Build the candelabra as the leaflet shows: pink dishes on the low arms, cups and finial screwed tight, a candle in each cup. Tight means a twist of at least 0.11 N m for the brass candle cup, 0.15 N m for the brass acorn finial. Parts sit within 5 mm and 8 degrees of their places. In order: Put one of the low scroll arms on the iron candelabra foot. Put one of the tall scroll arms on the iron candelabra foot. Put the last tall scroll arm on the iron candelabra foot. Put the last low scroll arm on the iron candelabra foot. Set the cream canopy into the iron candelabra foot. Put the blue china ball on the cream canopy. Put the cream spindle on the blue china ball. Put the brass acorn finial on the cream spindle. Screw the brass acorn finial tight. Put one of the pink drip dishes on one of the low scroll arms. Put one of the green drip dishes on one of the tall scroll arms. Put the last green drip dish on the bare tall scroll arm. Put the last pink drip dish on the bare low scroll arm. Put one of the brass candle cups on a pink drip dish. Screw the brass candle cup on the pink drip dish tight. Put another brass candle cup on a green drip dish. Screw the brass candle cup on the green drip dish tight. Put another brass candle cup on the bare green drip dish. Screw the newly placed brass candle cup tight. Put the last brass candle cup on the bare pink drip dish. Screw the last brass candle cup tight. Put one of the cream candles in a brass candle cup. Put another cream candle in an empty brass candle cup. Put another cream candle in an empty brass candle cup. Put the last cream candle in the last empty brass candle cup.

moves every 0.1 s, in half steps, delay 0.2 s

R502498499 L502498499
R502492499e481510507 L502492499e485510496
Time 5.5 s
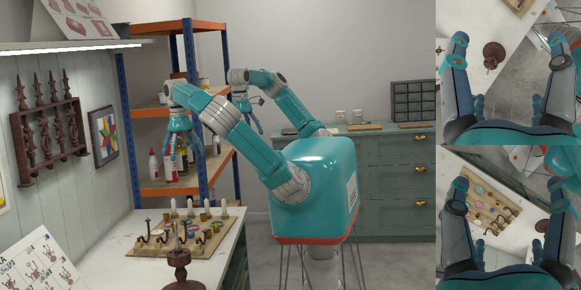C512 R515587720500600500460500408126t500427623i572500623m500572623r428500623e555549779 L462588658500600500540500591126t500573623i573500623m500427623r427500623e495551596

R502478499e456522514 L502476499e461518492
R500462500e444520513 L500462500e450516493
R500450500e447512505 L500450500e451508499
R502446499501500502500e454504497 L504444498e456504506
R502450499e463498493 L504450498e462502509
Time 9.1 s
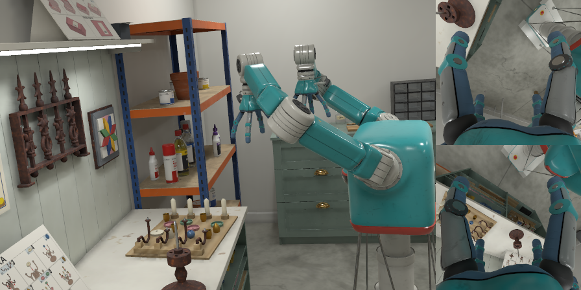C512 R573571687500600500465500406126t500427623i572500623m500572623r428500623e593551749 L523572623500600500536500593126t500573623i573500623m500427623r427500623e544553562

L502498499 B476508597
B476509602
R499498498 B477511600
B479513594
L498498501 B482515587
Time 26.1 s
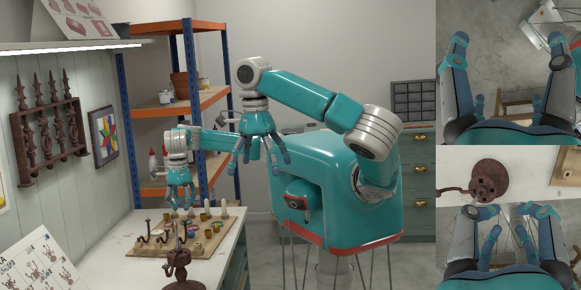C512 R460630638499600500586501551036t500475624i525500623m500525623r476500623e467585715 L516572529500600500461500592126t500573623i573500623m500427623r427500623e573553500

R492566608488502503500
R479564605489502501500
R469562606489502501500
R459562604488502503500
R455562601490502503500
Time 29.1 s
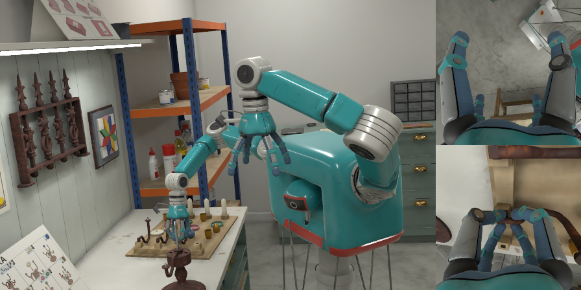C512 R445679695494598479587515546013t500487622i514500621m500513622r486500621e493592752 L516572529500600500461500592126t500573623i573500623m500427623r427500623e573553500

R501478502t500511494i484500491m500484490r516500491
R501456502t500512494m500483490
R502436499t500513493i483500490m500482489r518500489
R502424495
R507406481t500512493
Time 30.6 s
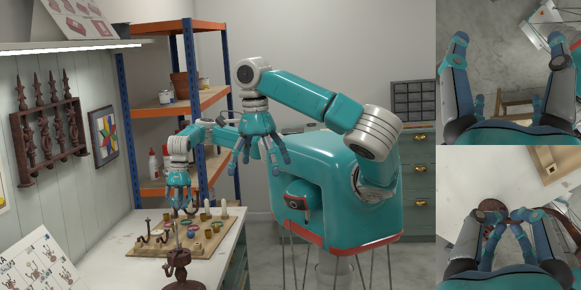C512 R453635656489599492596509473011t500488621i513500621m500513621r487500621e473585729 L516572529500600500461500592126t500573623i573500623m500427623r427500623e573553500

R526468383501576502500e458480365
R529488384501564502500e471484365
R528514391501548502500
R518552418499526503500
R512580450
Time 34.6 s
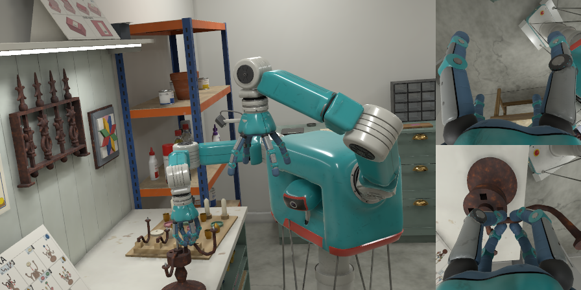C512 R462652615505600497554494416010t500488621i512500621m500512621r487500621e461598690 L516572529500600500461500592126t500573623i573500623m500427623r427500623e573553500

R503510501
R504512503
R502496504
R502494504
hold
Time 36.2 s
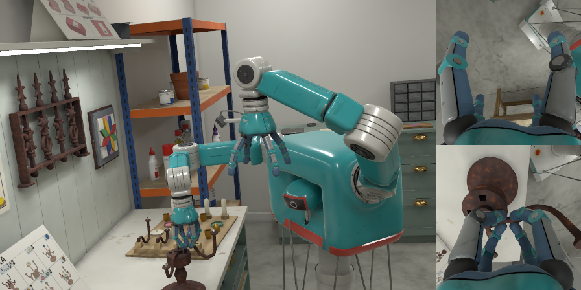C512 R462653614504600497554495416010t500488621i512500621m500512621r487500621e461598689 L516572529500600500461500592126t500573623i573500623m500427623r427500623e573553500

Rm499485491
Rm498486491
Rm498486492
Rm498486492
Rm498486492
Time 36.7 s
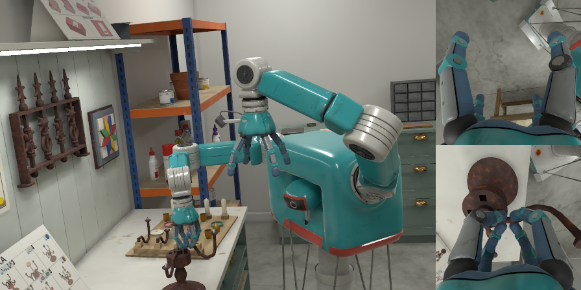C512 R462652614504600497555495416010t500488621i512500621m500512621r487500621e461598689 L516572529500600500461500592126t500573623i573500623m500427623r427500623e573553500

Rm498486492
Rm498486492
Rm498486492
Rm498486492
Rm498486492
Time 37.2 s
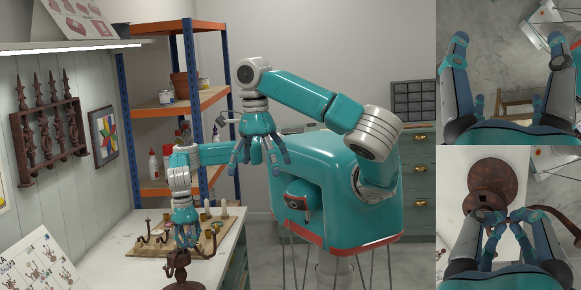C512 R462652614504600497555495416010t500488621i512500621m500512621r487500621e461598689 L516572529500600500461500592126t500573623i573500623m500427623r427500623e573553500

Rm498486492
R501506506m498486492
R501510506m498486492
R499514507m498486492
R499518507500502496500m498486492
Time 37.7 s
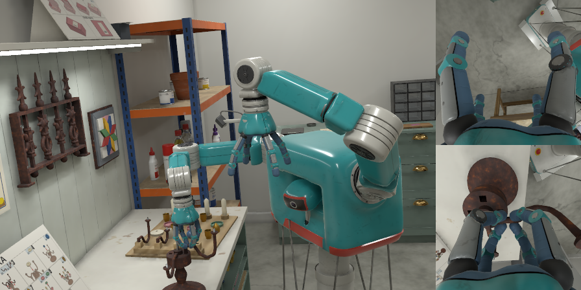C512 R463652613504600496555495417010t500488621i512500621m500511621r487500621e461598688 L516572529500600500461500592126t500573623i573500623m500427623r427500623e573553500

R501496502500500500500m498486492
Rt500512493i484500489m500483489r518500489
hold
hold
hold
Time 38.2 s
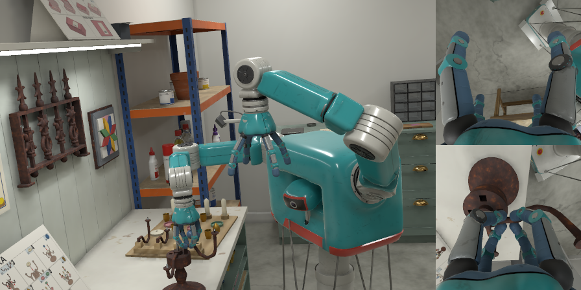C512 R463652613503600497556496417010t500488621i512500621m500511621r487500621e461598688 L516572529500600500461500592126t500573623i573500623m500427623r427500623e573553500

hold
hold
R500500504
R500502504
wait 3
R499502503
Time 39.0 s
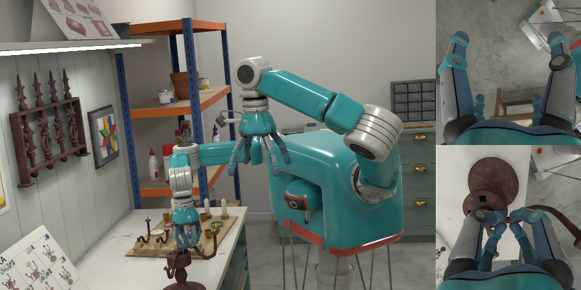C512 R463652613503600496555495417010t500488621i512500621m500511621r487500621e461598688 L516572529500600500461500592126t500573623i573500623m500427623r427500623e573553500

hold
R499502503
hold
R498500505
R498496505
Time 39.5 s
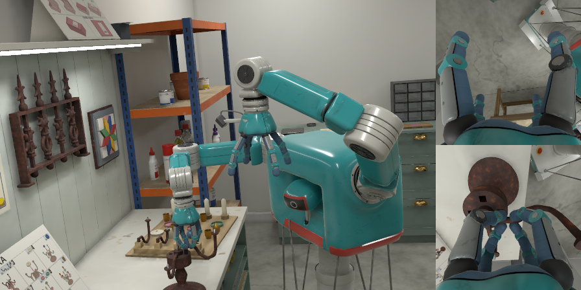C512 R463653612503600496555496417010t500488621i512500621m500511621r487500621e461598688 L516572529500600500461500592126t500573623i573500623m500427623r427500623e573553500

R500498504
R501500502
R501502502
hold
hold
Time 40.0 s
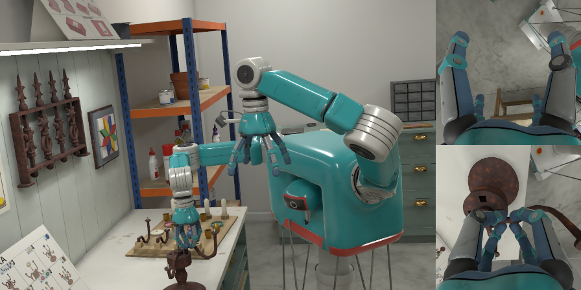C512 R463652612503600496555495417010t500488621i512500621m500511621r487500621e461598688 L516572529500600500461500592126t500573623i573500623m500427623r427500623e573553500

R500500504
hold
R499500503
hold
R499500503i484500491m500484490
R499502503
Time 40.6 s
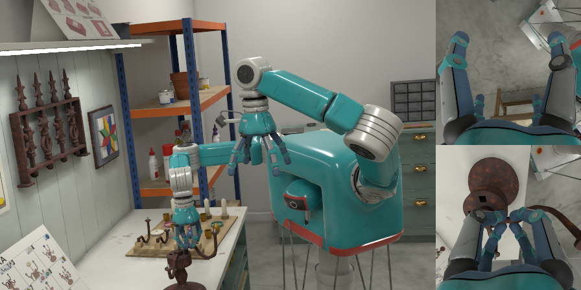C512 R463652612503600496555496417010t500488621i512500621m500511621r487500621e461598687 L516572529500600500461500592126t500573623i573500623m500427623r427500623e573553500

hold
R495500504
R498498505
R500500504
hold
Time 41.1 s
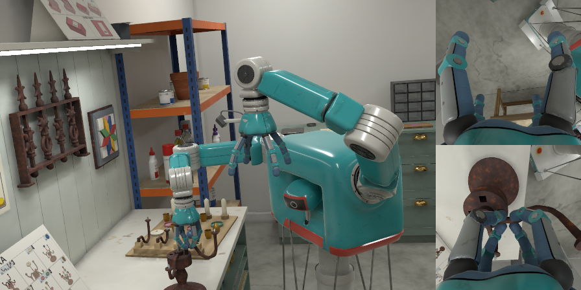C512 R463652612503600496555495417010t500488621i512500621m500511621r487500621e461599687 L516572529500600500461500592126t500573623i573500623m500427623r427500623e573553500

R501502502
hold
R498502505
R499500507
R500500504
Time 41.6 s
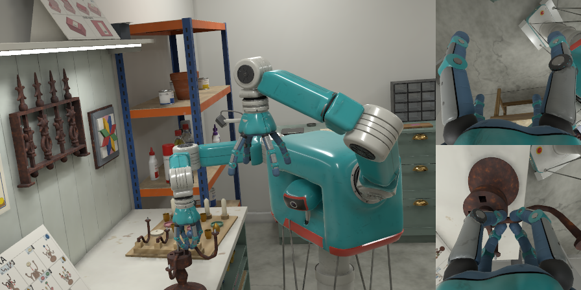C512 R463653612503600496555496417010t500488621i512500621m500511621r487500621e461599687 L516572529500600500461500592126t500573623i573500623m500427623r427500623e573553500

hold
R502500504
R501502502
hold
R501500506
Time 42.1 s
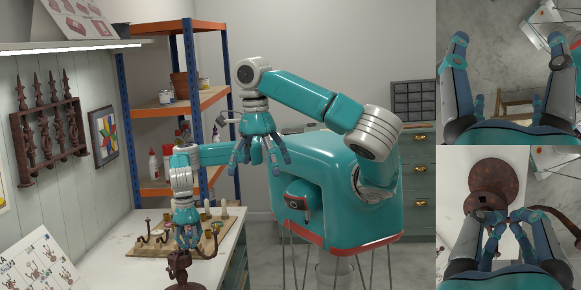C512 R463652611503600496555496417010t500488621i512500621m500511621r487500621e461599687 L516572529500600500461500592126t500573623i573500623m500427623r427500623e573553500

R501498506
R502500504
hold
R502502504
R501502502
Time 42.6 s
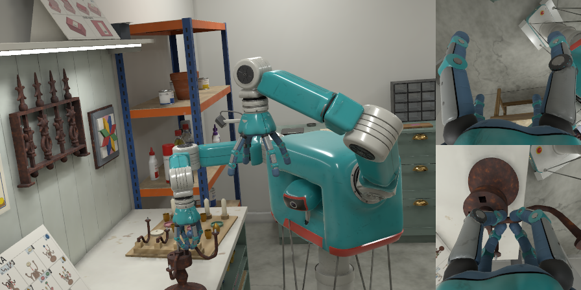C512 R463652611503600496555495417010t500488621i512500621m500511621r487500621e461599687 L516572529500600500461500592126t500573623i573500623m500427623r427500623e573553500

hold
R503500505
R502500504
hold
R501500502
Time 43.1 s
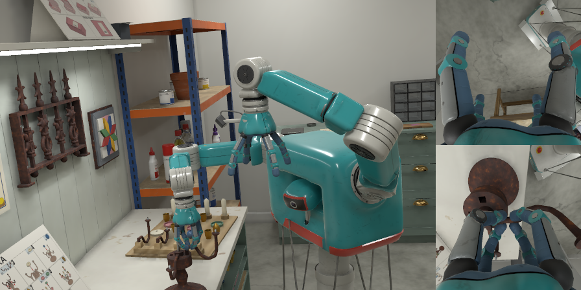C512 R463652611503600496555496417010t500488621i512500621m500511621r487500621e461599686 L516572529500600500461500592126t500573623i573500623m500427623r427500623e573553500

hold
R502502504
hold
R500498504
hold
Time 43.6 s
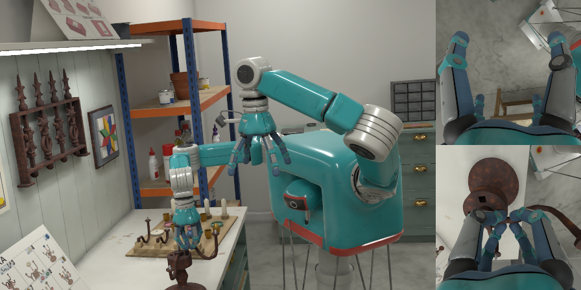C512 R463653611503600496555496417010t500488621i512500621m500511621r487500621e461599686 L516572529500600500461500592126t500573623i573500623m500427623r427500623e573553500

R501500502
hold
R501502502
hold
R500502504
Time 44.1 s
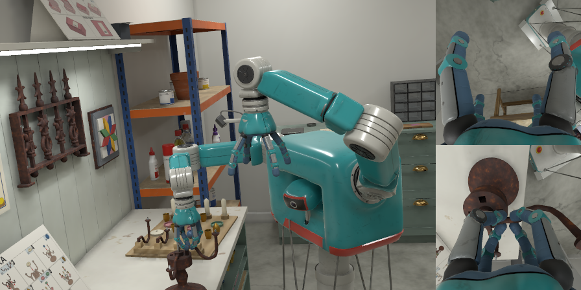C512 R463653610503600496555496417010t500488621i512500621m500511621r487500621e462599686 L516572529500600500461500592126t500573623i573500623m500427623r427500623e573553500

R498500505
R498498505
Rt500513492i484499490m500485491r518499489
hold
hold
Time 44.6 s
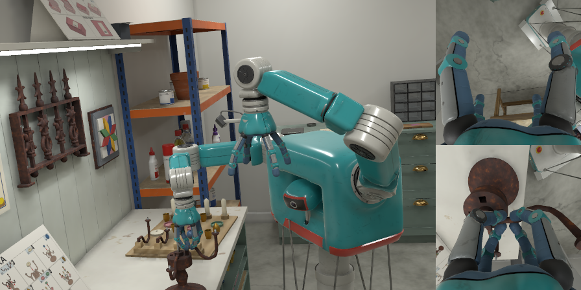C512 R463652610503600496556495417010t500488621i512500621m500511621r487500621e462599686 L516572529500600500461500592126t500573623i573500623m500427623r427500623e573553500

hold
hold
hold
hold
R496504506
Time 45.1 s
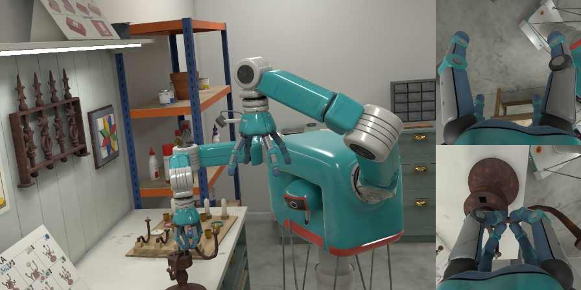C512 R464652610503600496556495417010t500488621i512500621m500511621r487500621e462599686 L516572529500600500461500592126t500573623i573500623m500427623r427500623e573553500

R496510506501504497500
R497514508
R498498501500500500500i484499490r518499488
Ri484499490r518499488
R499498503i484499490r518499488
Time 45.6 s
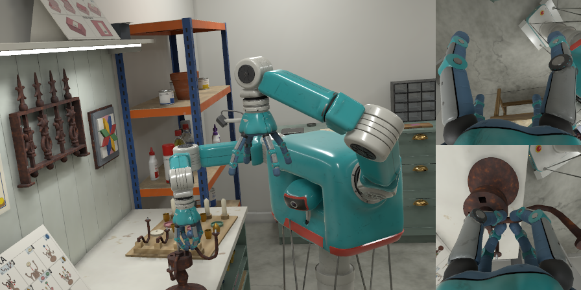C512 R464652610503600496556495417010t500488621i512500621m500511621r487500621e462599685 L516572529500600500461500592126t500573623i573500623m500427623r427500623e573553500

Ri484499490r518499488
Ri484499490r518499488
Ri484499490m499485491r518499488
Ri484499490m499485491r518499488
R501498502502498504500t500511493i487499492m499488493r516499490
R504500500508492512500t500510494i488499493m499490494r514499491
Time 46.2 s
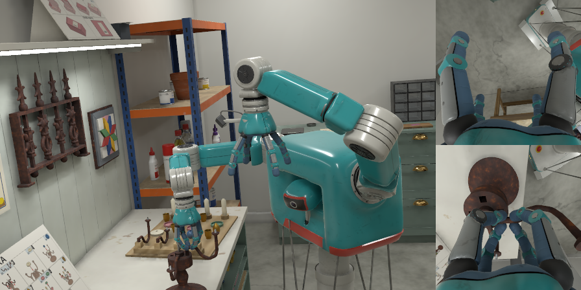C512 R464652610503600496556495417010t500488621i512500621m500511621r487500621e462599685 L516572529500600500461500592126t500573623i573500623m500427623r427500623e573553500

R506500499510490522500t500509495i490499494m499491495r513499493
R504498500507494528500i491499495m499492496r512499494
R503496501505500529500t500508496i491499495m499492496r511499494
R501496502503502530500i492499496m499493497r511499494
R498494501501500517500i492498496m499493497r511499494
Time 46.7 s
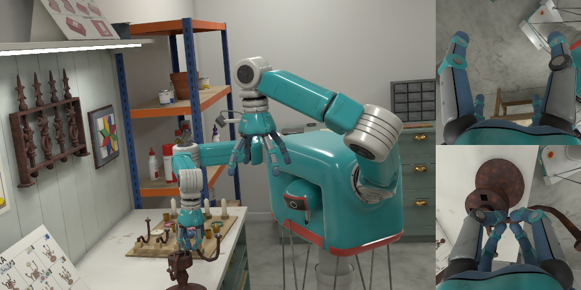C512 R465653610489599501560507420011t500487621i512500621m500512621r487500621e462597682 L516572529500600500461500592126t500573623i573500623m500427623r427500623e573553500

R494494501499500498500i492498496m499493497r511499494
R492494502497500490500i493498497m499493497r510498495
Rt500508496i493498497m499493497r510498495
R494494501i493498497m499493497r510499495
Ri493499497m499493497r510499495
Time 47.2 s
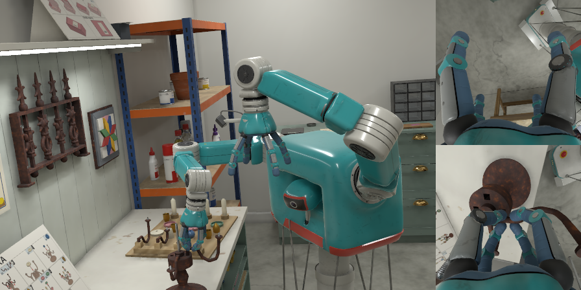C512 R465653610482598502559512421011t500487622i512500621m500512621r487500622e462596681 L516572529500600500461500592126t500573623i573500623m500427623r427500623e573553500

Ri493499497m499493497r510499494
R495494503500502496500t500513492i485499492m499485492r518499489
R492492502498502486500t500517489i479499487m499479487r524499484
R490494503498500486500t500518488i479499486m499479486r524499483
R493498503i479499486m499480487r524499483
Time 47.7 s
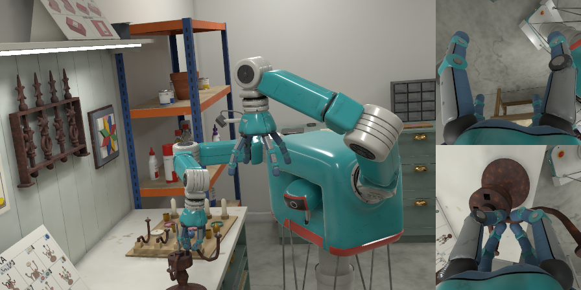C512 R464653610484599502559511420011t500487622i512500621m500512621r487500622e462596681 L516572529500600500461500592126t500573623i573500623m500427623r427500623e573553500

R496504502i480499486m499480487r524499482
R496508502i480499487r524499483
R496508502i480499487r524499483
R496508502i480499487m499480488r524499483
R496508502i480499487m499481488r524499483
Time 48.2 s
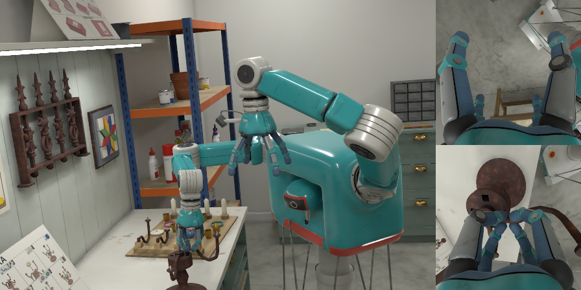C512 R464654610491600501560506420009t500488621i511500621m500511621r487500621e462598682 L516572529500600500461500592126t500573623i573500623m500427623r427500623e573553500

R496508502i480499487m499481488r524499483
R496508502i480499487m499481488r524499483
R496506502i480499487m499481488r524499483
R496504502i480499487m499481488r524499483
hold
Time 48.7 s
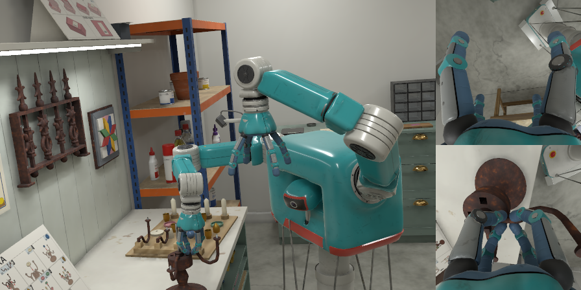C512 R464656610491600500560506420009t500488621i511500621m500511621r487500621e462599682 L516572529500600500461500592126t500573623i573500623m500427623r427500623e573553500

Ri480499487m499481488r524499483
Ri480499487m499481488r524499483
R500496500500500500500i480499487m499481488r524499483
Ri480499487m499481488r524499482
Ri480499487m499481488r524499482
Ri480499487m499481488r524499482
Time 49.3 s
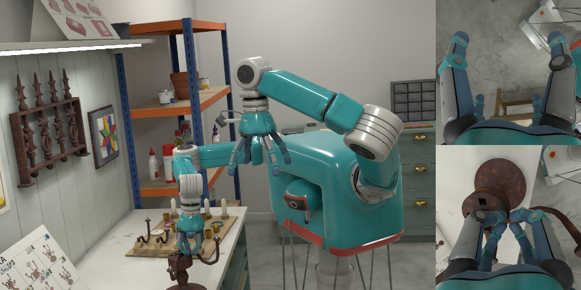C512 R464657610491600501560506421009t500488621i511500621m500511621r487500621e462599682 L516572529500600500461500592126t500573623i573500623m500427623r427500623e573553500

Ri480499487m499481488r524499482
R499498503t500510494i488499493m499489494r515499491
R499500503t500501500i499500500m500499500r502500500
R496500502501502502500t500499500i501500500m500501500r499500500
Rt500498500i503500500m500502500r497500500
Rt500497499i503500499m500503499r497500499
Ri502500500m500502500
Rm500501500
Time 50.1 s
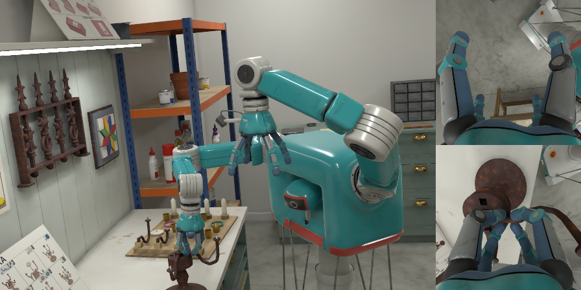C512 R464657610491600501560506420014t500486622i514500621m500513621r485500622e462599682 L516572529500600500461500592126t500573623i573500623m500427623r427500623e573553500

Rr499500500
hold
hold
R501470502t500494501i507500501m500507501r494500501
R502438504498504501500t500493501i510500501m500510501r493500501
R502404508496516500500i508500502m500509502
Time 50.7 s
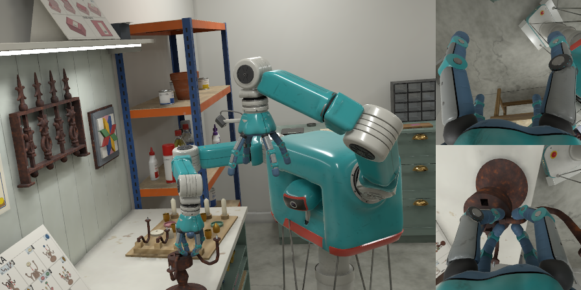C512 R463655610490600501560507420020t500483621i517500621m500516621r482500622e462598682 L516572529500600500461500592126t500573623i573500623m500427623r427500623e573553500

R499384516493526499500t500496501m500505501r496500501
R494376534493534499500m500502501
R489386556492538497500
R482424588490542498500e512460594
R477468613490546498500
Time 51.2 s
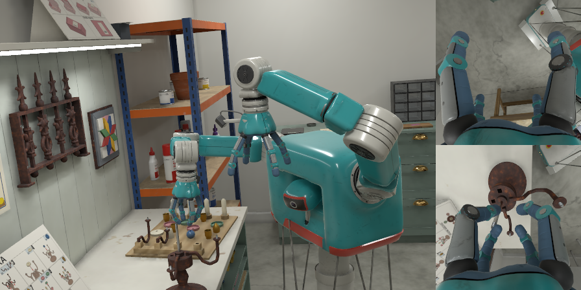C512 R461626617491600498538501407035t500476623i525500623m500525623r476500623e463584691 L516572529500600500461500592126t500573623i573500623m500427623r427500623e573553500

R473508624489548496500
R471538620489548496500
R467552616490548494500
R461556612490550494500
R455558610490550494500
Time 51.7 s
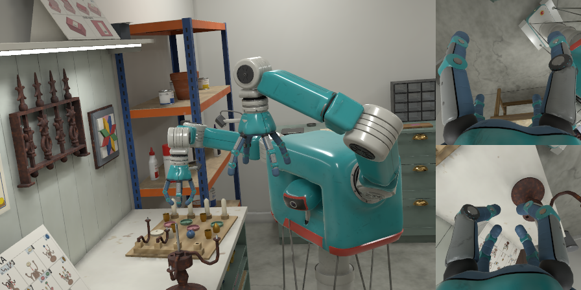C512 R454628646492599492498492400035t500476623i525500623m500525623r476500623e468584718 L516572529500600500461500592126t500573623i573500623m500427623r427500623e573552500

R447556607490550494500
R437556601490550494500
R430556595490548494500e533506537
R423556590489546492500e519510522
R417554586489546492500e507518510
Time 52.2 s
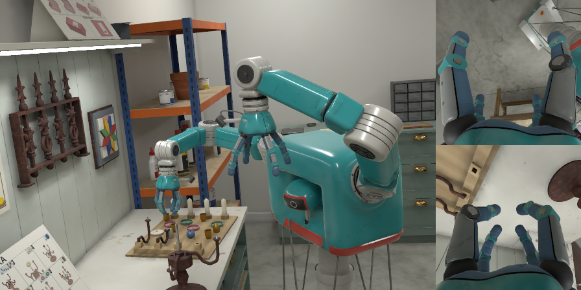C512 R437646677493599485448484416035t500476623i525500623m500525623r476500623e484588743 L516572529500600500461500592126t500573623i573500623m500427623r427500623e573553500

R414556585492544493500e495524498
R413556582492540493500
R415552576492536493500
R423550570495532494500
R448548549496522497500
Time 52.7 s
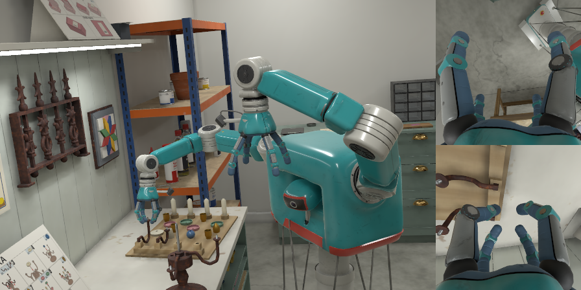C512 R414662699494598479419484444035t500476623i525500623m500525623r476500623e482596742 L516572529500600500461500592126t500573623i573500623m500427623r427500623e573553500

R475544526499514498500
R492524511
R499506503
hold
hold
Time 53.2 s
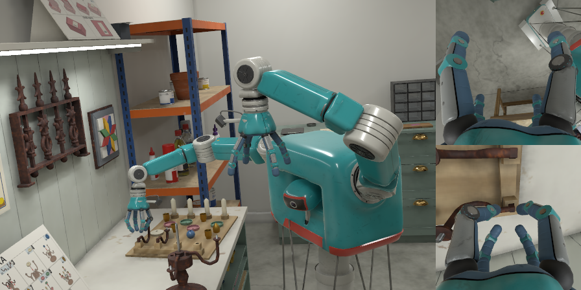C512 R406671706494598479412485454035t500476623i525500623m500525623r476500623e478603737 L516572529500600500461500592126t500573623i573500623m500427623r427500623e573553500

R502514499498500501500
R503530496t500504500i496500500m500496500r504500500
R503534496t500512500i488500500m500488500r511500500
R502528499t500505498i492500497m500492497r508500497
R502516499t500502500i497500500m500498500r502500500
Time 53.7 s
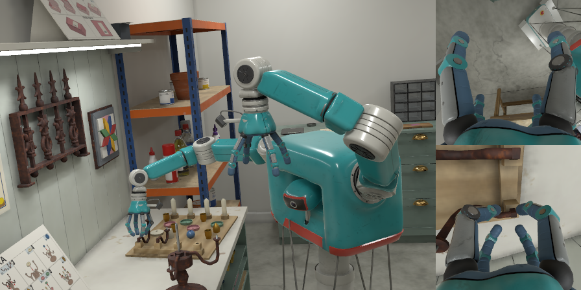C512 R407677706494597478412484454028t500480623i522500623m500522623r479500623e478606737 L516572529500600500461500592126t500573623i573500623m500427623r427500623e573553500

R500504500t500504500i495500500m500495500r504500500
Rt500508497i489500496m500489496r511500496
Rt500516491i477500487m500477487r523500487
Rt500520487i472500479m500472479r528500480
Rt500518489i474500481m500474481
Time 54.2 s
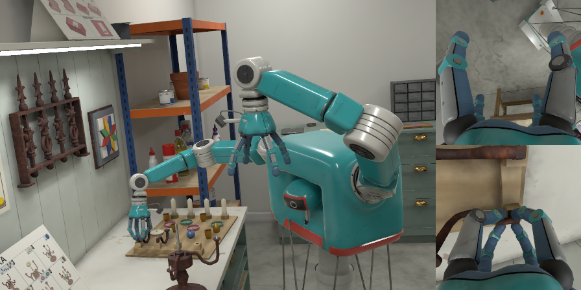C512 R407679706494597478412484454014t500486622i514500622m500514622r486500622e478607736 L516572529500600500461500592126t500573623i573500623m500427623r427500623e573553500

Rm500474482r525500483
Rt500516490
R501494502
hold
hold
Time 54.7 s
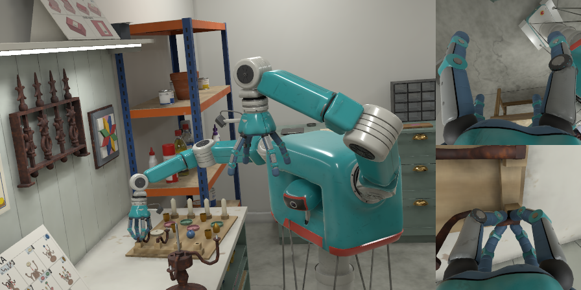C512 R407679705494597478412484454011t500488621i513500621m500513621r488500621e478607736 L516572529500600500461500592126t500573623i573500623m500427623r427500623e573553500

hold
R503476501
R504454500501498502500
R506440490501494502500
R513436472503488501500
R528446433505472502500e496468497
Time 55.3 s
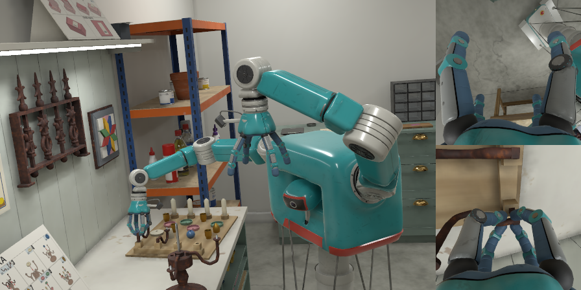C512 R407673705493597478413483453011t500488621i513500621m500513621r488500621e478605737 L516572529500600500461500592126t500573623i573500623m500427623r427500623e573553500

R542458402508456503500e489474487
R548464386510446502500e481486474
R549466384510440502500e474492464
R549466384508436503500
R549466384507432501500
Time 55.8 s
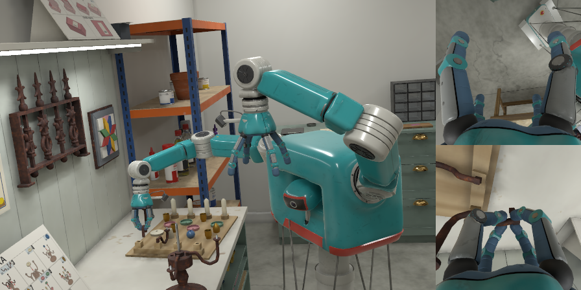C512 R417660680499599483440486421011t500488621i513500621m500513621r488500621e475597733 L516572529500600500461500592126t500573623i573500623m500427623r427500623e573553500

R549464384506430499500
R549466384504428500500
R549466384502430499500
R549464385502432499500e470490410
R548464386501434497500e476488403 Le502498499
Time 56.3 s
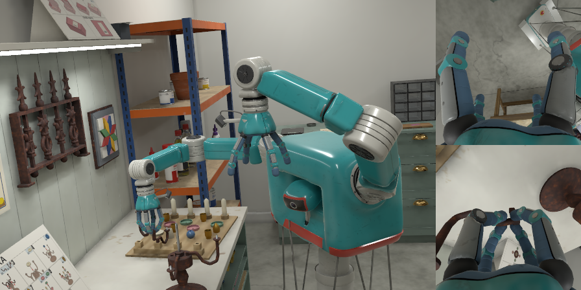C512 R430652648508599490502490401011t500488621i513500621m500513621r488500621e466598715 L516572529500600500461500592126t500573623i573500623m500427623r427500623e573553500

R547466385501438497500e480488399
R547472391500446496500 Le496508502
R540468399498454496500
R529494431499468498500
R519522465500482500500
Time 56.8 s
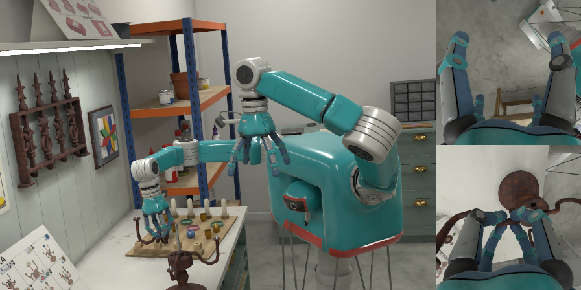C512 R442644620514599496550489414011t500488621i513500621m500513621r488500621e462595693 L516572529500600500461500592126t500573623i573500623m500427623r427500623e573553500

R506520488500492500500
hold
hold
hold
R503498501
